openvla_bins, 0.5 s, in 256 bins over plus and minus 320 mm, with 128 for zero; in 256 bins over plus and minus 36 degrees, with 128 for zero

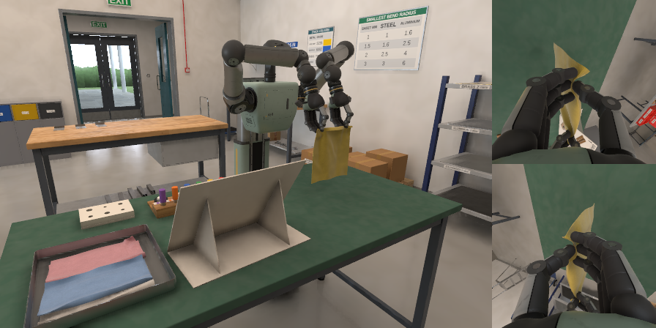R 308 -148 1262, 23 97 -1, -56 14 81, 0, tips 0 -7 143, 23 4 144, 0 11 147, -23 4 145. L 441 -174 1357, 23 97 -1, 55 -14 -82, 0, tips 0 6 143, 23 -4 144, 0 -11 147, -23 -4 144. Base. Camera 537, 0 -95 -30

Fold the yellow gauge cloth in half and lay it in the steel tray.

128 128 128 128 128 128 0 128 128 128 128 128 128 128 128 128 128 128 128 128 128 128 128 128 128 0 128 128 128 128 128 128 128 128 128 128 128 128 128 102 127
